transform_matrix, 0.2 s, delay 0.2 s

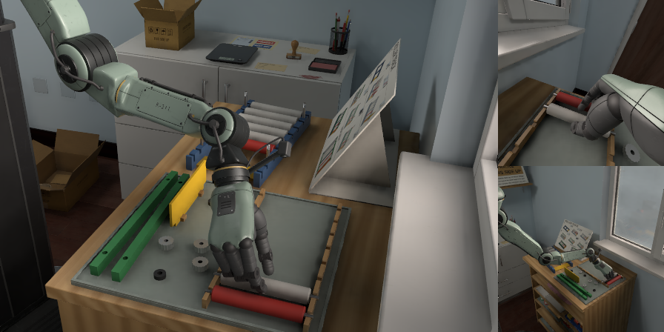R 809 -87 47, 40 11 -91, 28 -96 0, 15, tips 20 32 149, 20 81 150, 8 52 89, -14 49 79. Base. Camera 1153 -718 668, -45 74 -49, 84 54 4
matrix: 0.872 0.278 0.402 0.809 0.254 -0.960 0.115 -0.087 0.418 0.002 -0.908 0.047; gripper: 0.015; thumb: 0.020 0.032 0.149; index: 0.020 0.081 0.150; middle: 0.008 0.052 0.089; ring: -0.014 0.049 0.079
base: 0.000 0.000 0.000

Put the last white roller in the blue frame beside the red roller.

matrix: 0.872 0.278 0.403 0.809 0.253 -0.961 0.115 -0.087 0.419 0.002 -0.908 0.034; gripper: 0.016; thumb: 0.020 0.032 0.148; index: 0.020 0.080 0.150
